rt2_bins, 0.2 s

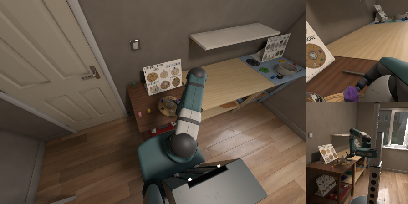R 484 -275 810, 75 10 -66, 14 -99 0, 10, tips 16 30 124, 15 65 126, 7 44 66. Base. Head -19 56. Camera 7 150 1661, 53 -18 -83, -32 -95 0

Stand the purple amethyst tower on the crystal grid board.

0 128 128 128 128 128 128 255 128 128 128 128 128 128 128 128 128 128 128 128 128 128
